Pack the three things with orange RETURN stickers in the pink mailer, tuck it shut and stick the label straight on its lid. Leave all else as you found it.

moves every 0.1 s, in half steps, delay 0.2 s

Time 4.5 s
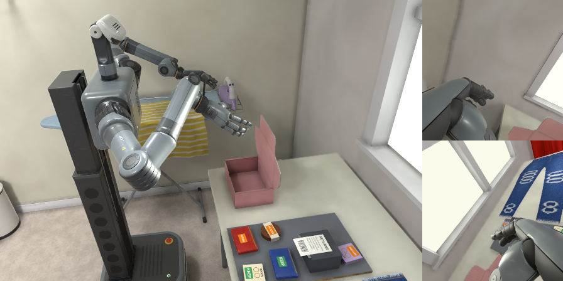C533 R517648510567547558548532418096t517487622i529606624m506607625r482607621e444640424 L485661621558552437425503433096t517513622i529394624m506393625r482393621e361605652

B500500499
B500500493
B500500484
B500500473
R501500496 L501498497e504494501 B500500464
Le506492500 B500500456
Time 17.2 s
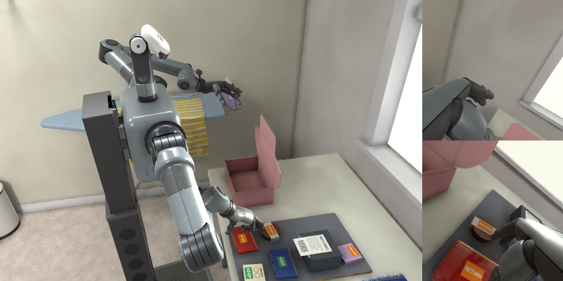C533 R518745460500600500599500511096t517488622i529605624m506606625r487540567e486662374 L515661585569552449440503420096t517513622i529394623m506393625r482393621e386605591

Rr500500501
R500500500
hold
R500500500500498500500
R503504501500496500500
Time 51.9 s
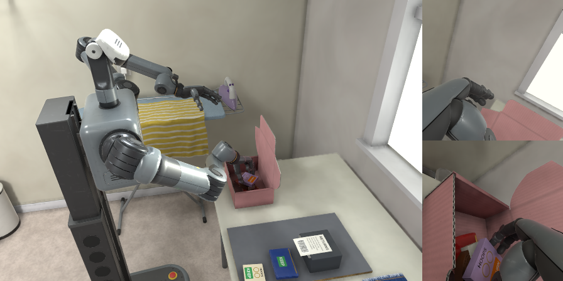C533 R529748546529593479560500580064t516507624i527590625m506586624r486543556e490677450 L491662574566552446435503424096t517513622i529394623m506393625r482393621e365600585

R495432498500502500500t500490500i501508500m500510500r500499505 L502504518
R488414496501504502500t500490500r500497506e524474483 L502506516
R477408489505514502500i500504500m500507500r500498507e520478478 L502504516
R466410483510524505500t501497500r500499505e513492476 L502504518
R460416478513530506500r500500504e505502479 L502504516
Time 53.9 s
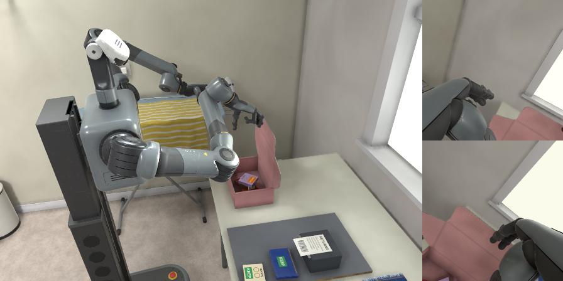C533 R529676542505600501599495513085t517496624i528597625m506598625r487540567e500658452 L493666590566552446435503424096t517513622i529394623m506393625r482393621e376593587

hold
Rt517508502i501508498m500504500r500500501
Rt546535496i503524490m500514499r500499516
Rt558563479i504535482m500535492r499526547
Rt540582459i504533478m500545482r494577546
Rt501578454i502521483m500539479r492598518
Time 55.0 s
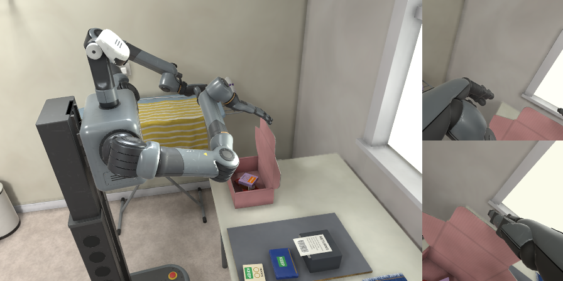C533 R529676542505600501599494513028t563600575i533641598m506650605r479638603e500658452 L493666590566552446435503424096t517513622i529394623m506393625r482393621e376593587

Rt496502499 Lt548462497i502482491m500484497r499493497
Rt499500500r500502498 Lt560431480i503470480m500468489r498480491
Rt499500500 Lt541411460i503471477m500467485r497474486
Lt499416454i502481483m500471481r497473482
Lt479445468i501493493r498485489
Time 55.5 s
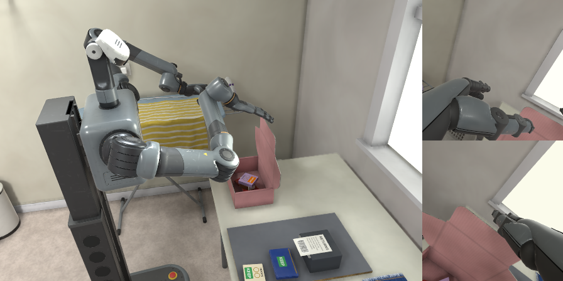C533 R529676542505600501599494513028t558603574i533642596m506653601r478644597e500658452 L493666590566552446435503424080t573468614i532372611m506370619r481380616e376593587

Li500496495m500491491r499490491
Li500498497r499495494
Lt495497499
L502498499497498499500
L505496496493498498500t499499500r500499499
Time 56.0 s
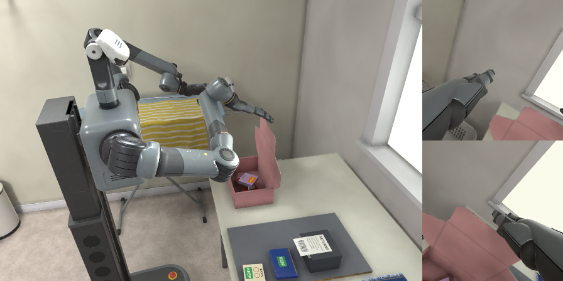C533 R529676542505600501599494513028t558603574i533642596m506653601r478644597e500658452 L493666590566552446435503424028t560398574i533358597m506348602r478357599e376593587

L511494494486496497500t501500500
L516488492476494494500
L522482490469492492500
L528478490462492490500t499500500
L535474490454490489500t498499500e520512520
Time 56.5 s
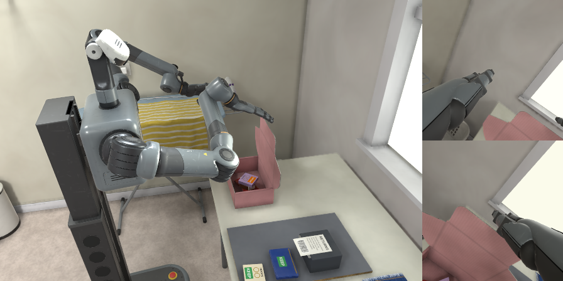C533 R529676542505600501599494513028t558603574i533642596m506653601r478644597e500658452 L496664588570542442438494421028t560397574i533358596m506347601r478356597e376594589

L538470493446486486500e523514522
L542466498439484484500e524520525
L544462503432482484500e524524525
L545462511424480483500t501500500
L546464521417478481500
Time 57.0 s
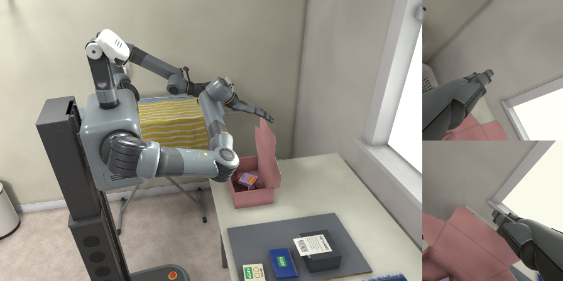C533 R529676542505600501599494513028t558603574i533642596m506653601r478644597e500658452 L506654586580502440445463425028t559397574i533357596m506347601r478356597e381598594

L548466533411476479500
L546472545407474479500t497499500
L544482556403472478500
L540496568397468476500
L534516577393464475500t501500500
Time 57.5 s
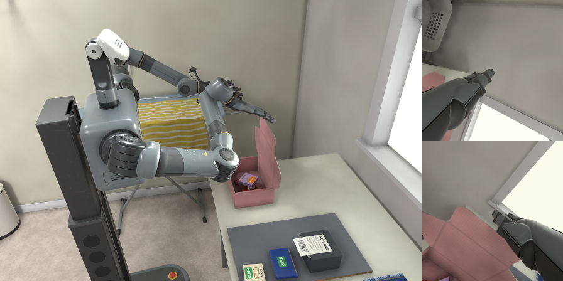C533 R529676542505600501599494513028t558603574i533642596m506653601r478644597e500658452 L519644596584450479446425462028t560397574i533357596m506347601r478356597e389607602

L528538581389462477500t501501500
L522560584389458475500t501500500e538560518
L514578580389452475500e542566515
L506592574390448474500t494498500i500500501
L502586565399446473500t497499500i500500501
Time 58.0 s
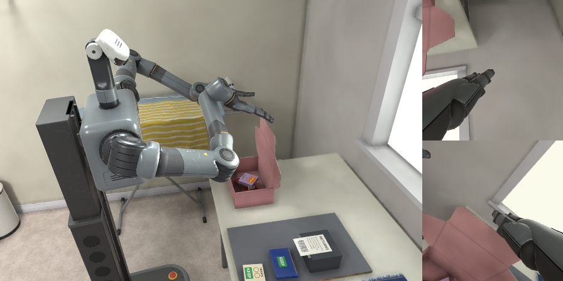C533 R529676542506600501599494513028t558603574i533642596m506653601r478644597e500658452 L526653621562452562429432519029t560398574i533357596m506347601r478356597e400621608

R499500498 L503568554409442473500t500501500i500500501
L504542545421442476500t502501500e538548499
L502524540429444481500i500499499e537538497
L497518537431446487500i500500499e537532495
L490522538431448491500e534528494
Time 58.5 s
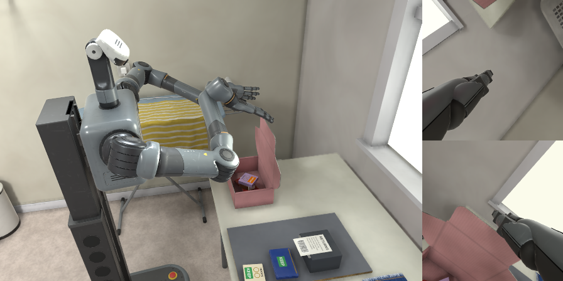C533 R529677542505600501599494513028t558603574i533642596m506653601r478644597e500658452 L525673638513516598405473517028t558397574i533357597m506347601r478356597e411636609

L481538537430450496500e530526493
L479546531430454500500e530518493
L480552520430458500500e525518493
L482552502427462499500e523520492
L486548484425466498500
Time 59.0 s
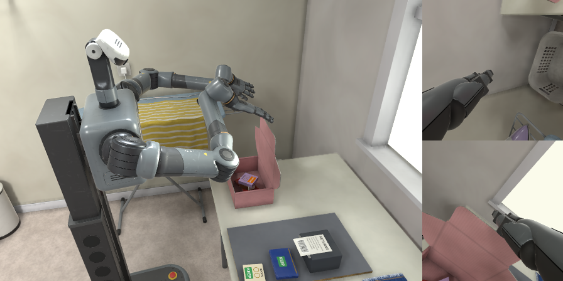C533 R529676542506600501599494513028t558603574i533642596m506653601r478644597e500658452 L520685646474572564403479485028t558397574i533357596m506347601r478356597e419644608

L491540469426470495500
L498530458425476493500
L504520447427480493500
L510512441429482492500
L512508438431484491500e514512493
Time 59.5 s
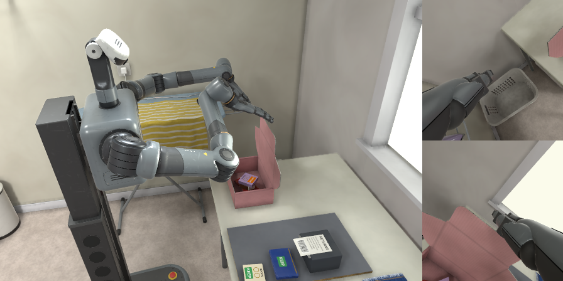C533 R529676542505600501599494513028t558603574i533642596m506653601r478644597e500658452 L517697637469595495408468477028t558397574i533357596m506347601r478356597e425649606

L513504436431486493500e516510492
L512504438437486495500e516516490
L510508439439488497500e513520489
L507508444442488500500e511520490
L507508449448490502500e513520489
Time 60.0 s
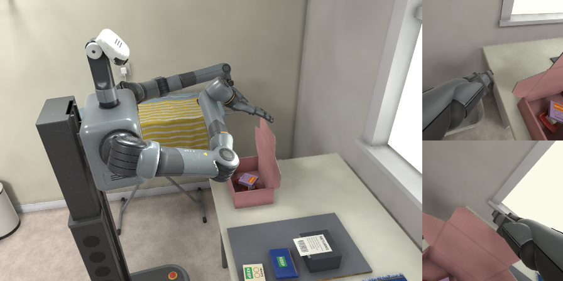C533 R529676542505600501599494513028t558603574i533642596m506653601r478644597e500658452 L521698618479574436408463487028t558397574i533357596m506347601r478356597e430653603

L506506453455490504500e511520490
L505506460461492504500e507518489
L503504467465494504500e507514489
L504502475471494502500e508512493
L504502482477496502500
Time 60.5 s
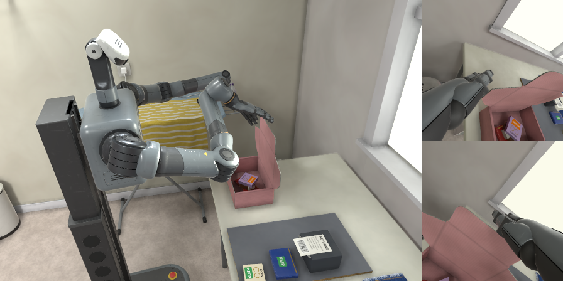C533 R529676542505600501599494513028t558603574i533642596m506653601r478644597e500658452 L523699604485539409410457497028t558397574i533357596m506347601r478356597e433658600

L502502487485496501500
L501500491492498501500
hold
L500498500498500501500
L500500500
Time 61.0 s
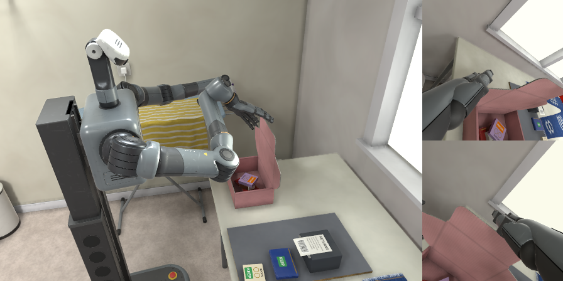C533 R529676542505600501599494513028t558603574i533642596m506653601r478644597e500658452 L524699600487524404410456501028t558397574i533357596m506347601r478356597e434661599

hold
R500500500
R511514500
R524530502500498500500
R526540501
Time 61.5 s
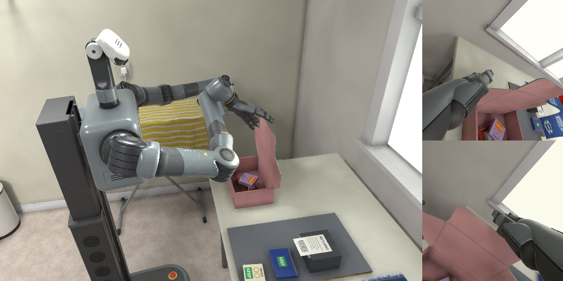C533 R529677542505600501599494513028t558603574i533642596m506653601r478644597e500658452 L524699600487523404410456501028t558397574i533357596m506347601r478356597e435661598

R519542499
R499536498499500498500
R482526496501500496500
R469516496
R466514493501500496500
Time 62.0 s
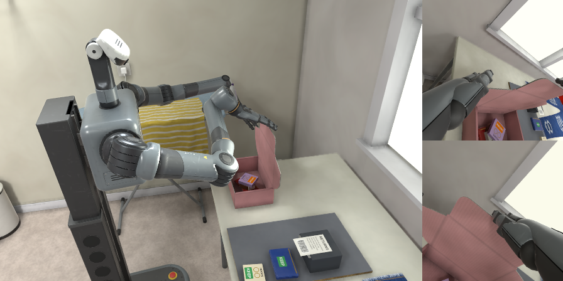C533 R532687542506600500599494514028t558603574i533642596m506653601r478644597e499661450 L524699600487523404410456501028t558397574i533357596m506347601r478356597e434661598

R462518495502500493500i500499501
R462526495502500493500i500499502
R462534495501500491500e494516489
R466538493500500489500
R473544495502500487500
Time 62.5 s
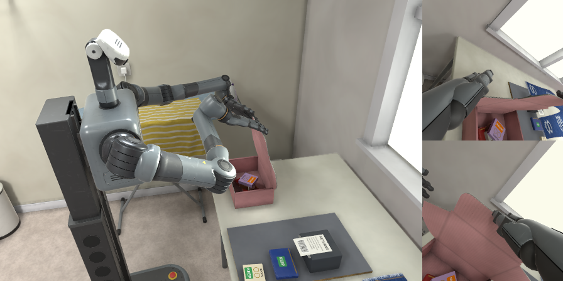C533 R523692541512599502598487514029t558603574i533643596m506653601r478644597e498666448 L524699600487523404410456501028t558397574i533357596m506347601r478356597e435661598

R475548496501500485500i500499501
R482552498501500485500t501500500
R489560498501500485500
R499566498501502485500t499501500i500497503m500499501e492516496
R504564499502502487500e493512498
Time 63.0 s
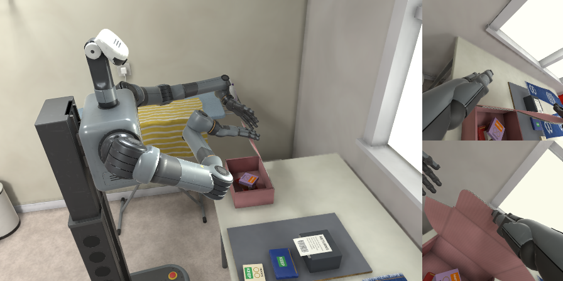C533 R516702540528596505595471514030t559603574i534644594m506654601r478645596e495671446 L523699600488523404410456501028t558397574i533357596m506347601r478356597e435661598

R506558500501500485500i500497503
R506554500502500482500i500498503
R511552500504500482500t501500500i500499502
R515552501502500482500t500499500i500498502
R522552503502502482500i500499501
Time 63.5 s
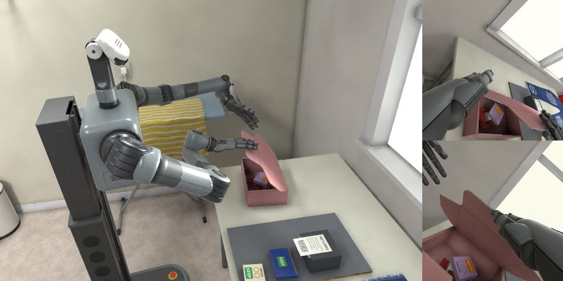C533 R517717540544589507588455513028t559603574i533642597m506653602r478644597e493675446 L524699600487523404410456501028t558397574i533357596m506347601r478356597e435661598

R527548503502502482500t499500500
R525542504502500482500e491504516
R524536502503500484500t495503500
R516522503t497501500i500500501
R506508500t499501500
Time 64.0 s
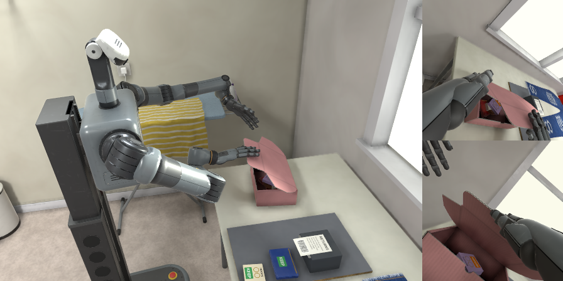C533 R523729541559580508579440512029t561602574i533642597m506653602r478644597e489678449 L524699600487523404410456501028t558397574i533357596m506347601r478356597e434661598

R495486498500500506500t499500500
R486468497498500513500t499500500i500499501
R475446496497500520500
R471428496496500523500e522480484
R481418494496500518500e523474487
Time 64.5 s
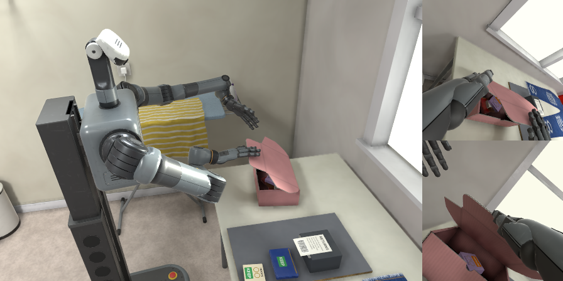C533 R522726541556583508582443512028t558603574i533642598m506653602r478644597e490678449 L524699600487523404410456501028t558397574i533357596m506347601r478356597e435661598

R494414494i500502498e521474488
R505426468499496498500i500503496e524476461
R511444432502492493500e527478422
R520464403505488490500e523476389
R527478392504488488500i500502498e515470373
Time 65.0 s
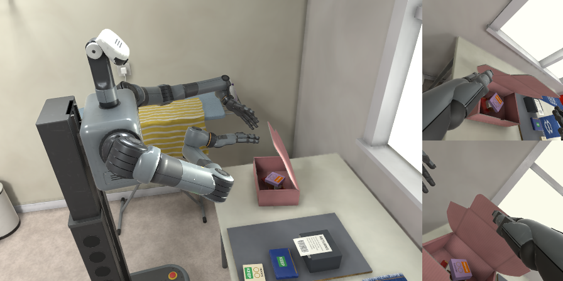C533 R519706536548587508586451515028t558603574i533642598m506653601r478644597e496672443 L524699601488523404410456501028t558397574i533357596m506347601r478356597e434661598

R549488401504488488500i500503497e507462378 L503500497
R575490419502488489500e501452391 L506502498
R593492439503488490500i500502497e498450411 L509506497
R601490450503490490500i500500499e495452427 L513508495
R606490453503490490500i500499501e492458443 L514510493
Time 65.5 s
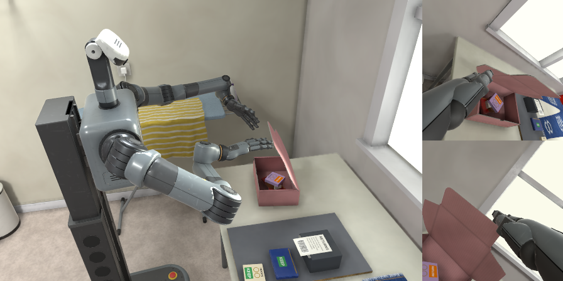C533 R533700511555582517578442523029t558603574i533644596m506653601r478644597e499662412 L525699600487523404410456501028t558397574i533357596m506347601r478356597e435661598

R606488451503490490500e491460452 L516508492502498499500
R606490451504490492500e490468461 L516508492
R604490453505490492500e492476471 L516508492
R591508465505488490500 L514510493
R573532480506486487500 L511508496
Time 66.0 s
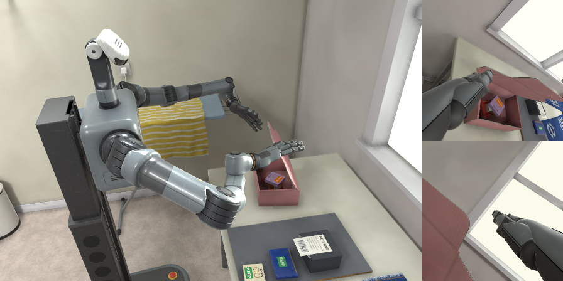C533 R561698499560576525571435528028t558603574i533643597m506653601r478644597e498651397 L529702598488524404410456500028t558397574i533357596m506347601r478356597e439661596

R549546493504488488500 L509504497
R526546501503490490500 L508504497
R510526505 L504502499
R501510502
hold
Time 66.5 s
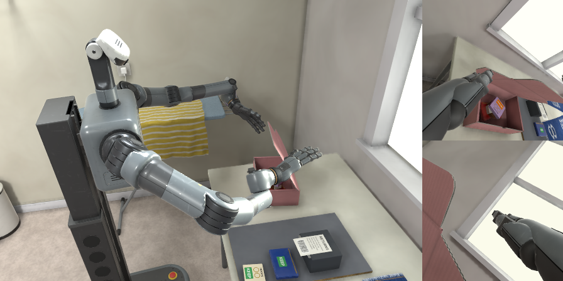C533 R576706495563570534561428533028t558603574i533643597m506653601r478644597e496655397 L532704597488524404410456500028t558397574i533357596m506347601r478356597e444661594

hold
hold
Rt507495503i500497504m500499502
Rt522473517i498487513m500490509r500496504
Rt518444535i497475521m500478517r501487512
Rt490417546i497474520m500463520r503475519
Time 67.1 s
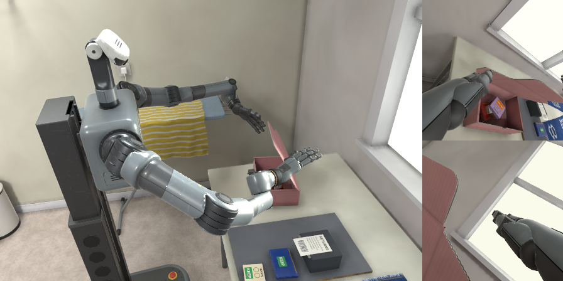C533 R576707496564569534561428533029t559602574i533642597m506653602r478644597e496657397 L532704597488524404410456500028t558397574i533357596m506347601r478356597e444661593

Rt443408535i497476515m500465514r503470519
Rt446434517i498484508m500476507
Rt458462501i499491504r501486506
Rt480479494
Rt490492497
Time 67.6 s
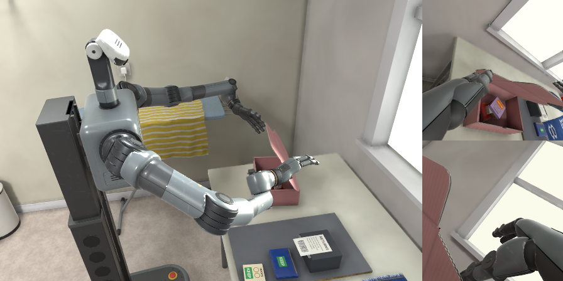C533 R576707496564569534561428533091t535502626i529609622m506611624r481613619e496657397 L532704597488524404410456500028t558397574i533357596m506347601r478356597e444661593

Rt497502501i500498501m500497500r500497500
R490498489501500502500t500512503i499493502m500492500r501492500 L499496496503500497500
R477496477501500504500t501513502i499489501m500488499r501488500e490484474 L494492489507502489500
R457498463503502508500t501510501i499488500m500489499r501488500e483478459 L486488480514504480500
R442498457505504513500t500511500i499490499m500488500r501488500 L483482470518504474500
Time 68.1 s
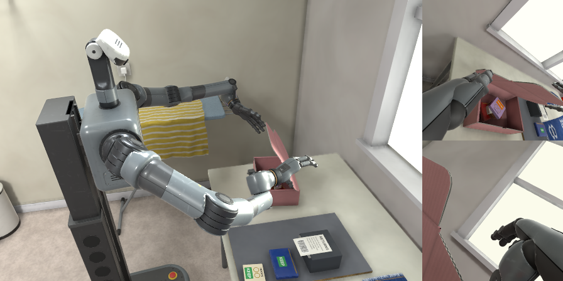C533 R575707495563570534561428533096t516489622i529604624m506605625r482605621e496656396 L532704597489525404410457500028t558397574i533357596m506347601r478356597e443661594

R434508465508506521500t500512500i499490500m500487501r501488500 L478478463523504468500i500500501
R434518477511506526500t500512500i499487500m500487500r501488500 L477476460525506463500e420502525
R434524488512506527500t500512500i499487500m500488500r501488500 L476478458526508461500e425496521
R437526491511508530500t500511500i499488500m500488500r501488500 L476476458526508461500i500500499
R437526491511508530500t500510500i499488500m500488500r501488500e488492483 L476476458527508463500i500501500
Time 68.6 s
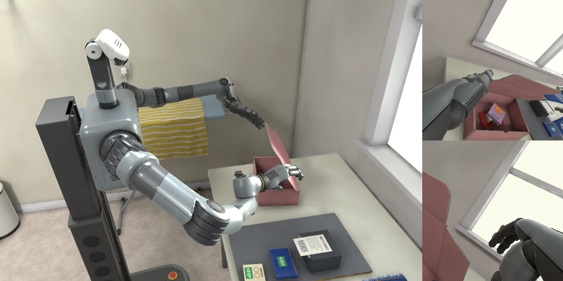C533 R560708486553576536573437526061t517508624i527585625m506585625r484585621e489652385 L527700589493545411402481498029t558397574i533357596m506347601r478356597e423664601

R436526494511508530500t500509500i499490500m500489500r501489500 L476476458527506463500
R441528502511508530500t500509500i500495500m500495500r500495500 L475478456526506461500
R449530517511508530500t500501500i500498500m500499500r500497500 L475480456526508461500
R466532542510508528500t501513497i499491498m500495499r500499500 L480486458527508463500i500499500
R482536568510506526500t500502500i500499500m500498500 L487492458527508463500
